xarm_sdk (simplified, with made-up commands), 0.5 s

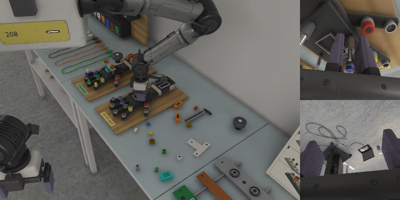R 518 13 336, 0 0 -100, 0 100 0, 94. L -78 337 72, 0 0 -100, 97 -25 0, 21. Base. Camera 936 260 958, -74 8 -67, 12 99 -1
right.set_servo_cartesian([517.6, 13.0, 335.7, 180.0, 0.0, 180.0])
right.set_gripper_position(850)
left.set_servo_cartesian([-78.2, 337.4, 72.2, 179.9, -0.1, 75.5])
left.set_gripper_position(190)
base.move(0.0, 0.0, 0.0)

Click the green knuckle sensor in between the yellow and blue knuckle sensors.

left.set_servo_cartesian([-70.8, 339.2, 99.0, 179.8, -0.1, 74.8])
left.set_gripper_position(186)
base.move(0.1, 0.1, 0.0)
